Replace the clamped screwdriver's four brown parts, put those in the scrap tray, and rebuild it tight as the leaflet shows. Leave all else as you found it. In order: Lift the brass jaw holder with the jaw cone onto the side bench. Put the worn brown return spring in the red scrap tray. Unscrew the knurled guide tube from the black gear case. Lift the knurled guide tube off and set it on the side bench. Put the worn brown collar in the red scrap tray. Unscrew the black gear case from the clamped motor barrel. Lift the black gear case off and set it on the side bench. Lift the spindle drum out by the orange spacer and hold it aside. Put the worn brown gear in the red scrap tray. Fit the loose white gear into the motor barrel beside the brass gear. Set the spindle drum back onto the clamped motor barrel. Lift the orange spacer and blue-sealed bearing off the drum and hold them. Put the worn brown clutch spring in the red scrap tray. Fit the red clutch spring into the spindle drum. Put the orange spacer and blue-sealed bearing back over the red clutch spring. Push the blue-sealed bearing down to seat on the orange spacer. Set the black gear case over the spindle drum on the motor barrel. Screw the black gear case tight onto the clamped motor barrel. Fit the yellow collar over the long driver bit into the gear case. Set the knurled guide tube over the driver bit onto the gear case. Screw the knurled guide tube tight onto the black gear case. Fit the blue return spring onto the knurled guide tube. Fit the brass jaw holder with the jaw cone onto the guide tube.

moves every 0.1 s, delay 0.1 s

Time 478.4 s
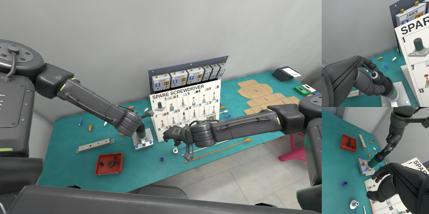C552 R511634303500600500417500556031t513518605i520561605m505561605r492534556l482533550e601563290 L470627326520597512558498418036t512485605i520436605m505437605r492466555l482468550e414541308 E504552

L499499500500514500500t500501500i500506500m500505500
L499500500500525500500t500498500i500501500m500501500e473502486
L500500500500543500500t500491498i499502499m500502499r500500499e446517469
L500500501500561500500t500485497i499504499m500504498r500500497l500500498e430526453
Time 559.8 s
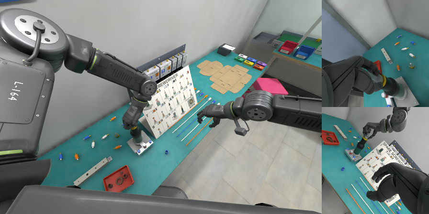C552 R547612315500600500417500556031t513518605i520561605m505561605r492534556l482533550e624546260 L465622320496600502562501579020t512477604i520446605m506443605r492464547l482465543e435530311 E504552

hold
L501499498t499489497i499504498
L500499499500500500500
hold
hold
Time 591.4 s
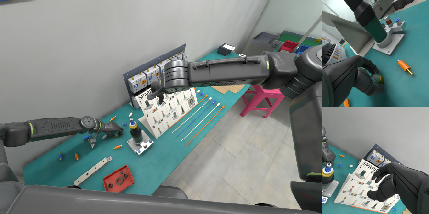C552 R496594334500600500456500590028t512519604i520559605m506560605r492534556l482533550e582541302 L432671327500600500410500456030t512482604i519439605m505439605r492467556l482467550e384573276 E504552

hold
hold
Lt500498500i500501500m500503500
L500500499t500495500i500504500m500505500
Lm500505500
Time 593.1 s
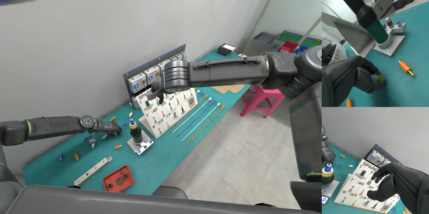C552 R496595334500600500456500590028t512519604i520559605m506560605r492534556l482533550e582541302 L432668327500600500410500456016t513476604i520448606m505448605r492466555l482467550e383570276 E504552

L518437512t501490498r500500498l501500498
L524436517t501489497i499506498m500505498r500500498e497474501
L528437519t501487496i499507498m500505498r500500498l500500498e500479504
L532439519t501486495r500500498l500500498
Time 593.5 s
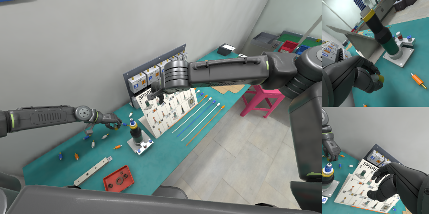C552 R496595334500600500456500590028t512519604i520559605m506560605r492534556l482533550e582541302 L437647332500600500410500456015t513476604i520448605m505448604r492467551l483467547e380558276 E504552

L534439517t501486496i498509497m499507498r500500498
L537440512r500500498l500499498
L539440506r500499498
L539441495
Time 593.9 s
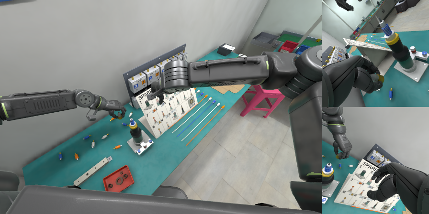C552 R496595334500600500456500590028t512519604i520559605m506560605r492534556l482533550e582541302 L448628337500600500410500456014t512475604i520448605m505449605r492467549l482466544e382552279 E504552

L538442485e505477505
L536446472
L534452463
L529462458t502485496m500505498r500499499l500499499
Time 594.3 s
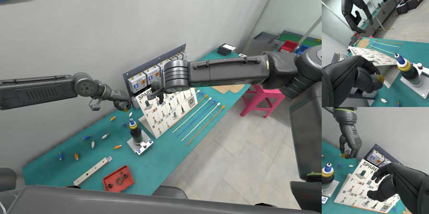C553 R496594334500600500456500590028t512519604i520559605m506560605r492534556l482533550e582540302 L459610333500600500410500456014t512476604i520449605m505449605r492466548l482466544e382544278 E504552

L524474458
L517490467
L511503477
L506507487r499499500
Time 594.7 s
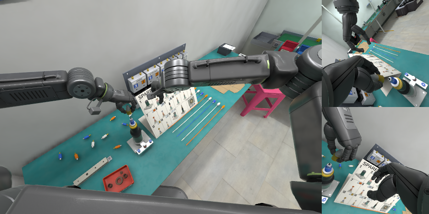C552 R496594334500600500456500590028t512519604i520559605m506560605r492534556l482533550e582540302 L466602322500600500410500456014t513475604i520449605m505449605r492465547l482465543e381543277 E504552

hold
hold
hold
hold
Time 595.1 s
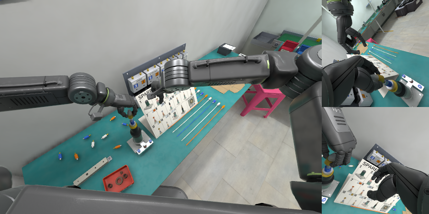C552 R496594334500600500456500590028t512519604i520559605m506560605r492534556l482533550e582540302 L467604319500600500410500456014t513475604i520449605m505449605r491464547l482465543e381543277 E504552

L501507497511500503500
L501513496520500506500
L502516496520500505500
L502513497514500503500t501488496i499507497m501504498
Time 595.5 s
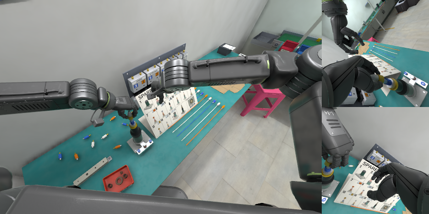C552 R496594334500600500456500590028t512519604i520559605m506560605r492534556l482533550e582540302 L467607319495599514410502456014t513475604i520448605m505449605r491464547l482465543e381545276 E504552

L502509498t500490497i499506498m501503499
hold
Lt502488497m500504499
Lt503486496i499507498m499505498
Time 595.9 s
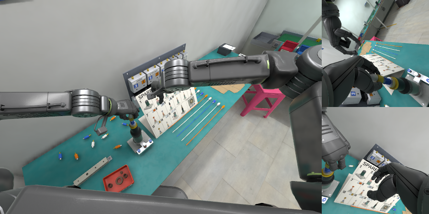C552 R496594334500600500456500590028t512519604i520559605m506560605r492534556l482533550e582541302 L467609319495598520410504456014t511476604i520449605m506448605r491464547l482465543e381547277 E504552

Lt503485496i499508498m499506498
hold
L500503500t504482494i499509497m500507497
L500506500t505475490i498513495m500511495
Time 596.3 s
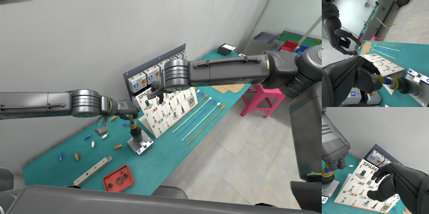C552 R496594334500600500456500590028t512519604i520559605m506560605r492534556l482533550e582541302 L467609319495598520410504456014t511475604i520449605m505449605r491464547l482465543e381547277 E504552

L500510500t505474490
L501513500
L501513500t506474490
L501513500
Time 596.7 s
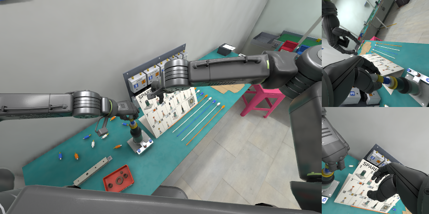C552 R496594334500600500456500590028t512519604i520559605m506560605r492534556l482533550e582541303 L467611320495598520410504456013t510475604i520450605m505450604r491464547l482465543e381548278 E504552

L501513500t505474490
hold
hold
L500505500
L500501500
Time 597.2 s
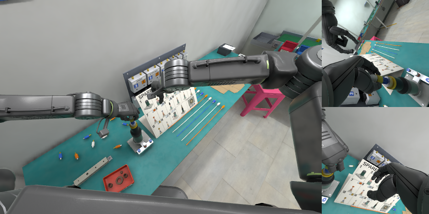C552 R496594334500600500456500590028t512519604i520559605m506560605r492534556l482533550e582541303 L467612320495598521410504456012t509476604i520451604m505450603r491464547l482465543e381548278 E504552

hold
L501501500
hold
hold
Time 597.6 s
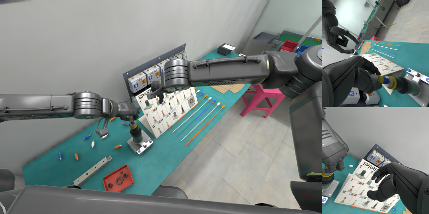C552 R496594334500600500456500590028t512519604i520559605m506560605r492534556l482533550e582541302 L467611320495598520410504456013t510476604i520451605m505450604r491464547l482465543e381548277 E504552

hold
L501501500
L501499500e501495502
L501498500
L501497500
hold
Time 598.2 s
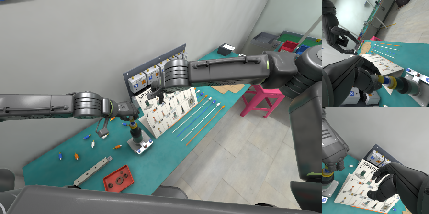C552 R496594334500600500456500590028t512519604i520559605m506560605r492534556l482533550e582541302 L467612319495598520410504456013t510476604i520451605m505450604r491464547l482465543e381548277 E504552

hold
hold
L501497499
L501496499
hold
hold
Lt503474490m499511495
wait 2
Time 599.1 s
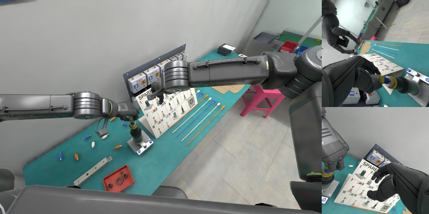C552 R496595334500600500456500590028t512519604i520559605m506560605r492534556l482533550e582541302 L467612319495598520410504456013t510476604i520450605m505450605r491464547l482465543e381547277 E504552

L502499499t502487496i499506498m500506497
L502500499t501500500i500500501m501500500
Lt500501500i500499500m500499500
Lt500501500i500498500m500498500
L501499499t500500499i500497499m500498499
Lt500501500i500497500m500497500
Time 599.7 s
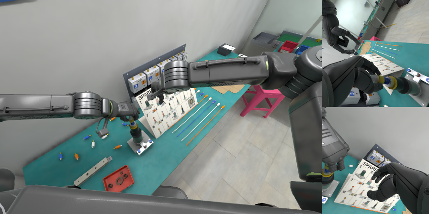C552 R496595334500600500456500590028t512519604i520559605m506560605r492534556l482533550e582541302 L467612319495598520410504456019t511479605i521448605m506448604r491464547l482465543e381548277 E504552

L501497499t501506499i500492500m500492500r500500501l500500502
L501494499t501505500i500492500r500502505l500501503
L501486499t501503500m500495501l501503503
L500476499t501500500i499498500r500500502l501501504
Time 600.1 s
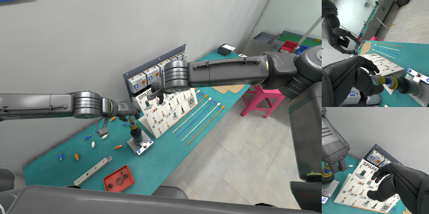C552 R496595334500600500456500590028t512519604i520559605m506560605r492534556l482533550e582541302 L467610319495598520410504456031t511484604i521440605m506440605r491466551l482467546e381547277 E504552

L499465500499500500500t501499500r500500502l500500503
L494458502498500500500m499499500
L484456508496500499500r500500502
L471458514494500499500r500500502l501500501
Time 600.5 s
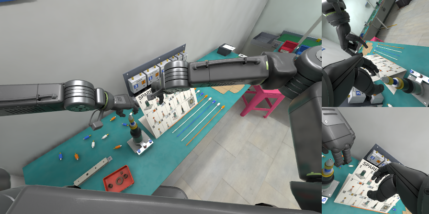C552 R496595334500600500456500590028t512519604i520559605m506560605r492534556l482533550e581541302 L465599320495598518410503456031t512483604i520439605m505439605r491466553l481467549e379543273 E504552

L458465521493500498500
L449473525492501498500
L443482528492501497500r500500501l500501501
L441490529493501498500
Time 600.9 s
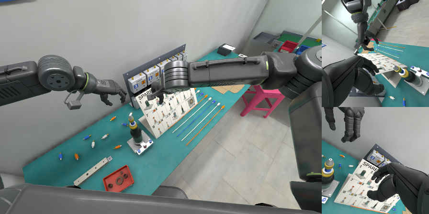C552 R496595334500600500456500590028t512519604i520559605m506560605r492534556l482533550e582541302 L453590327496599511410502456031t512483604i520439605m505439605r491466555l482467549e376544266 E504552

L442500529493500498500
L447508527493500498500
L458515521494500499500
L471518514
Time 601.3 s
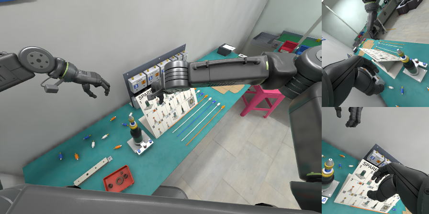C552 R496595334500600500456500590028t512519604i520559605m506560605r492534556l482533550e582541302 L434591336500600502410501456031t512483604i520439605m505439605r491466555l482468550e375547263 E504552

L484515507498500500500
hold
hold
hold
